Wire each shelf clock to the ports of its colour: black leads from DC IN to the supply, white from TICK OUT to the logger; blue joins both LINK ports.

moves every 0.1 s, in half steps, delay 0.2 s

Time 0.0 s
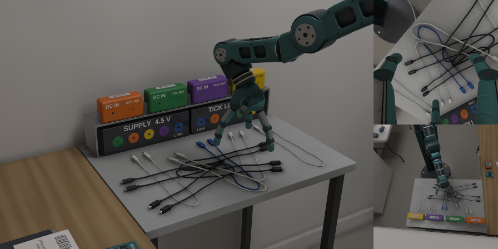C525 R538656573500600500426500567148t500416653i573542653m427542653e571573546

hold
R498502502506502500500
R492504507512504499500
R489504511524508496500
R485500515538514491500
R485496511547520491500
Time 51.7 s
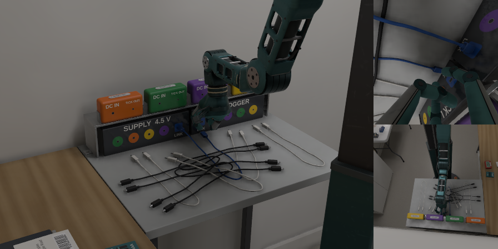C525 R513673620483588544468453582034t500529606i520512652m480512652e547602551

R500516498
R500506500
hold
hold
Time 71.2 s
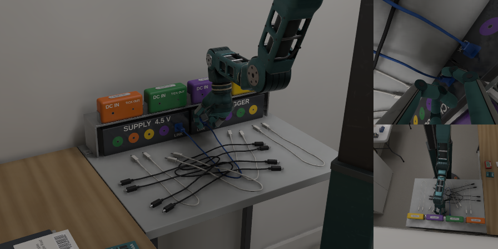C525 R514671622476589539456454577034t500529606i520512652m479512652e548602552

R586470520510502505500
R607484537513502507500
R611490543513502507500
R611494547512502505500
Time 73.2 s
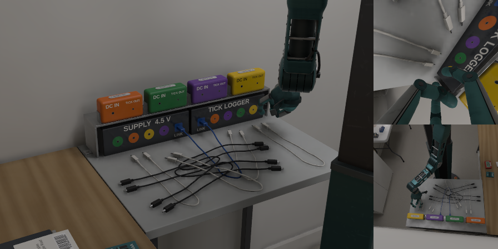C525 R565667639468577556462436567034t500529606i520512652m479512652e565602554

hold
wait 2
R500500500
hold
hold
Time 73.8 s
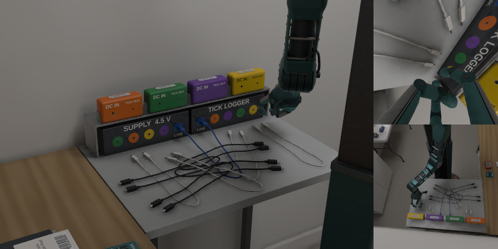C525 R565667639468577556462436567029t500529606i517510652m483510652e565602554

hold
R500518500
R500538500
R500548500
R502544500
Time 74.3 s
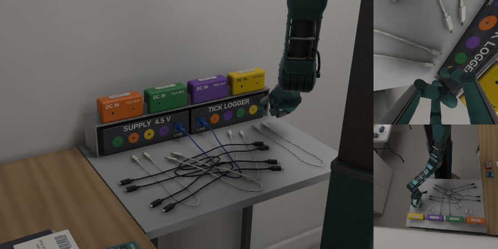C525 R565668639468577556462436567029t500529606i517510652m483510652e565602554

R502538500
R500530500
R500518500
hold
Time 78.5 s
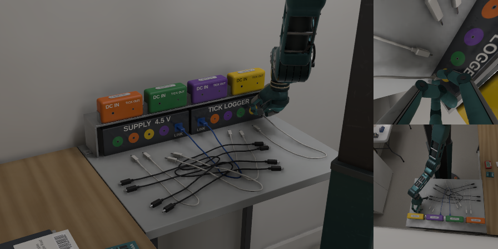C525 R559671648472576558466435568020t500529606i510506651m488507652e563599563

R497500508
R497500508
R495498510
R493498513
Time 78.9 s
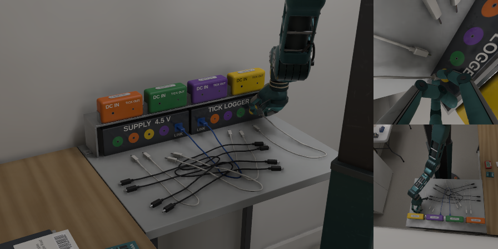C525 R558671649472576558466435568020t500529606i510506651m488507652e563598564

R491500517
R489500519
R489498519
R489498521
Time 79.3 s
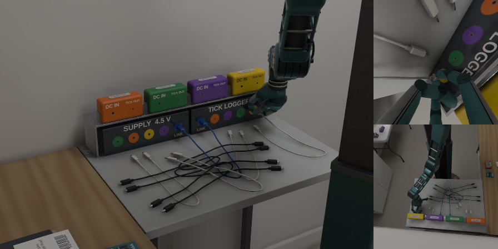C525 R557671651472577558466436569020t500529606i510506651m488507652e563597566

hold
hold
Rt500500499
hold
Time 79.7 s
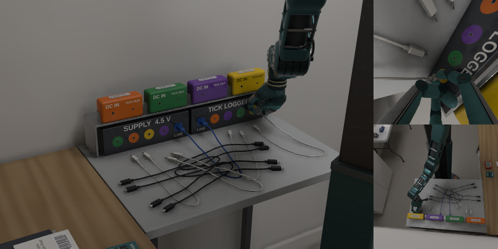C525 R557671651472577558466436569020t500529606i510506650m488507652e563596568

Rt500500501
Rt500500501
R497498510
R500498504
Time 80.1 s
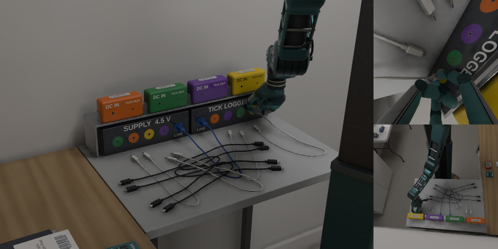C525 R556671652472577558466436569020t500529606i510506650m488507652e563596568

R504498496
R504500496
hold
hold
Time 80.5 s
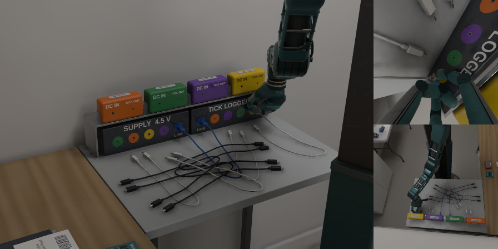C525 R557671652472576558466435568020t500529607i510506651m488507652e563597566

hold
hold
Ri510506499m489506500
Rm490506498
Ri510506498m490506498
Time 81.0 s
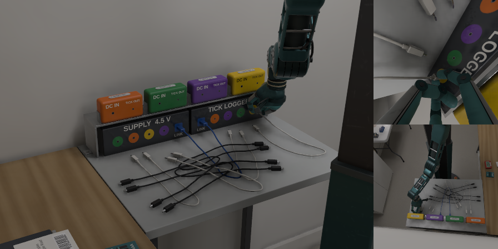C525 R557671652472576558466435568020t500529606i510506651m488507652e563597566

Ri511506500m493504500
Ri503502502m500500502
Rt500500499i500500503m503499502
Ri497498503
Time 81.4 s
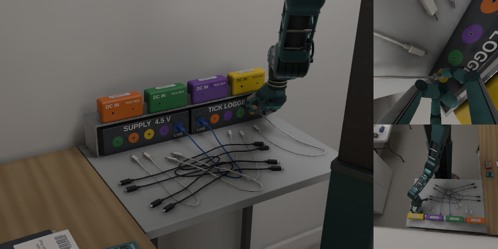C525 R557671651472576558466435568035t500529607i520512649m478513650e563597566

hold
hold
Ri498499500
Rt500500501
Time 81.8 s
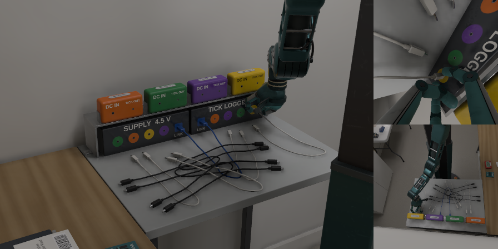C525 R557671651472576558466435568033t500529606i520511653m481511652e563597566

hold
R500496498
R505480490m501500500
R508464475500502500500
R502472448500508500500
R495492424498512502500
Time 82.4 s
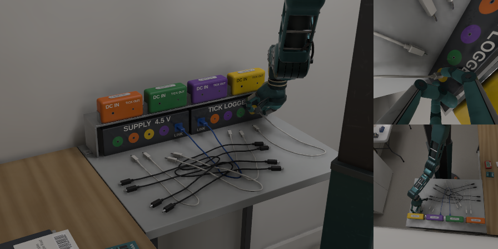C525 R558668650472576559466435568032t500529606i518511652m481511652e563599563

R491506426498512502500
R490510447500510500500
R494508472
hold
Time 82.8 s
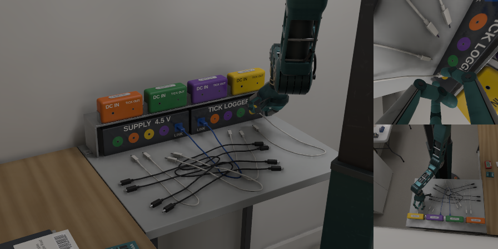C525 R557666636476576560472436571031t500529607i518511652m481511652e561604548

hold
hold
hold
hold
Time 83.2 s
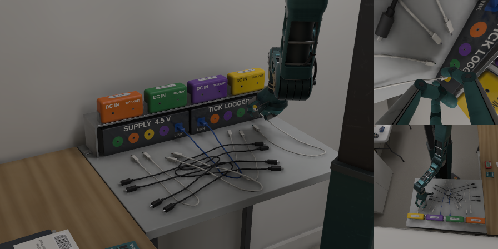C525 R557667634477576560473436571031t500529606i518511652m481511652e561605547

hold
hold
R496518500500510500500
R494534500498520500500
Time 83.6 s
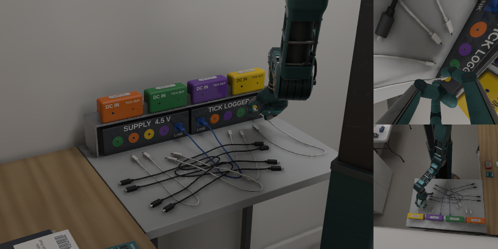C525 R557667634477576560473436571031t500529607i518511652m481511652e561605547

R492546499498522500500
R494546498500518500500
R496542498500510500500
R498532500
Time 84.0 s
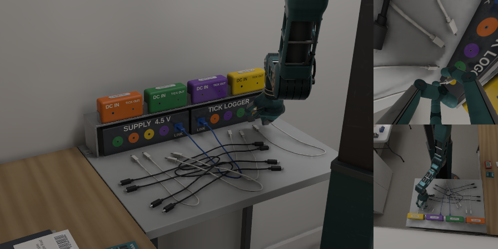C525 R556673635484577562481436574031t500529606i518511652m481511652e560605547

R500518500
hold
hold
hold
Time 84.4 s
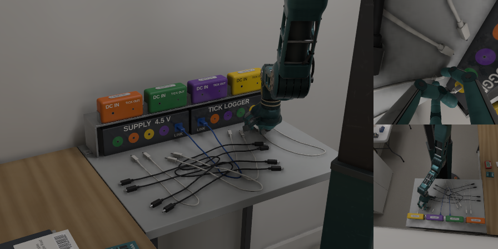C525 R555680634486577563484436575031t500529607i518511652m481511652e560604549

Ri484491495m516491495
hold
Ri484491494m515491495
Ri483490492m516491493
Ri482490490m517490491
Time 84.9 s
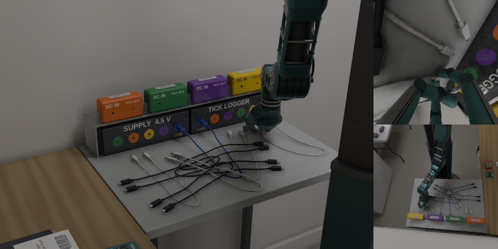C525 R555679634486577563484436575021t500529607i512507652m488507651e560604548

hold
hold
hold
Rt500500499
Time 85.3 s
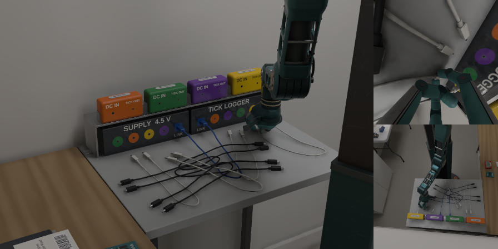C525 R555679634486577563484436575020t500529606i512507652m489506652e560604548

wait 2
R501482492
R503458486
R505428490500494500500
R508406497500490500500
R516394505500484500500
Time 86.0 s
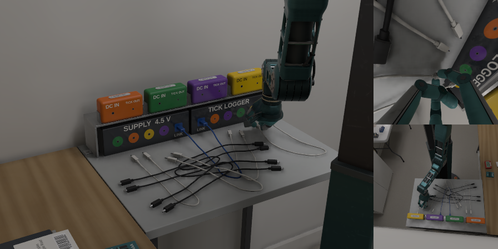C525 R556674633486577562484436575020t500529606i511507652m489506652e560605546

R527396510500478500500
R548414521500470502500
R558438532500466502500
R535468548500474500500
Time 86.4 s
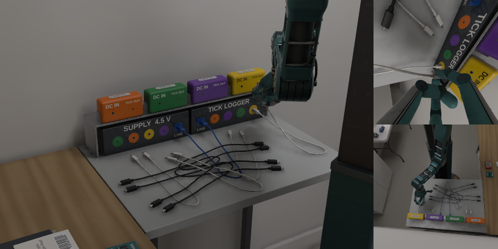C525 R560653633478577560474436572019t500529606i511506652m490506652e561605546

R502490556500486498500
R482502553500494498500
R479504542
R486502523
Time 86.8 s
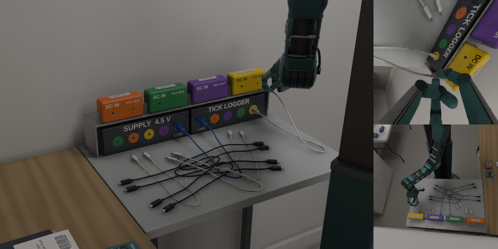C525 R564647644468577555462436567019t500529606i511506652m490506652e565600560

hold
hold
hold
hold
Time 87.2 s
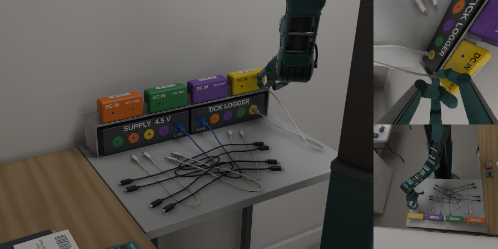C525 R562647647468577555462436567019t500529606i511506652m490506652e565599562

hold
R496496504498502498500
R494494506496504498500
R495494508496504498500
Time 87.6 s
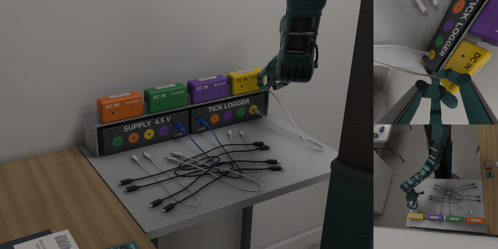C525 R562647647469577555462436567019t500529606i511506652m490506652e565599562

R497498508
R496500506
R498500502
hold
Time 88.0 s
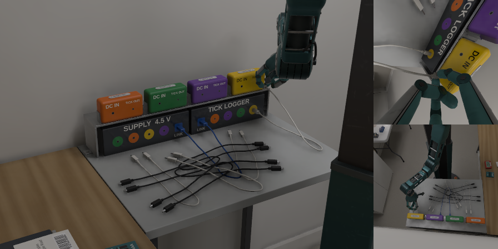C525 R561646649470579554463438569019t500529606i511506652m490506652e564598565

hold
R498500502
R496500506
R497498508
R497498508
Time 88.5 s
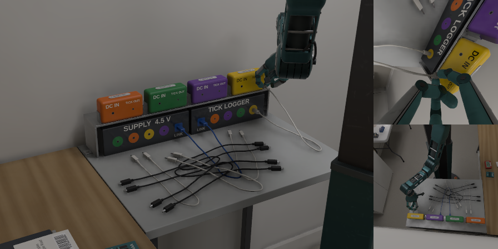C525 R561646649470579554463438569019t500529606i511506652m490506652e564598565

R495498510
R493500515
R491500517
R489500521
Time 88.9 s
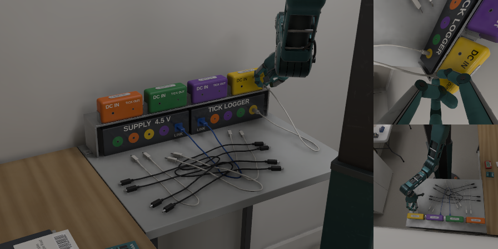C525 R561646651471579554463438570019t500529606i511506652m490506652e564596567

R489500519
hold
hold
hold
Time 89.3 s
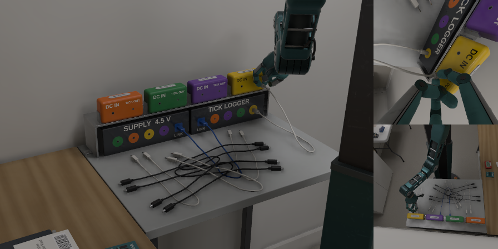C525 R560646652471579554463439570019t500529606i511506652m490506652e564596568

hold
hold
R495500510
R498502506
R498502504
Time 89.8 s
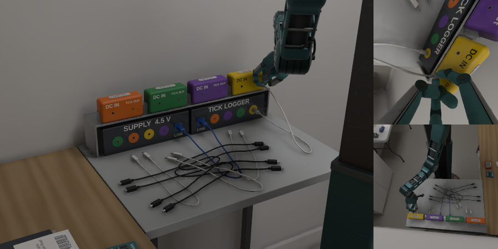C525 R560646652471579554463439570019t500529606i511506652m490506652e564596568

hold
hold
Rt500500501i501501499m498501499
Rt500501500i510506499m490506499
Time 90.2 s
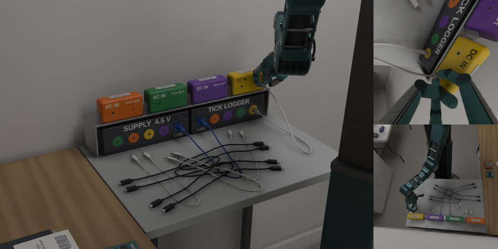C525 R560646652471579554463438570019t500529606i511506652m490506652e564596568

Rt500500499
Rt500500499i510506498m489506499
Ri502501501m498501501
Rt500500501i497498502m503498502
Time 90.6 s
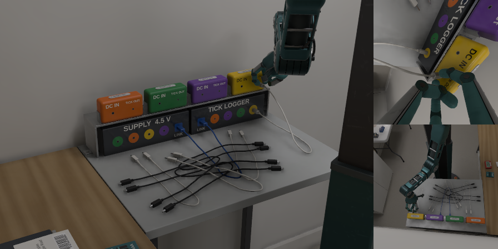C525 R559646652470579554463438569031t500530605i518511651m482510651e564596568

Ri495497502
Rt500500501
Rm503499500
hold
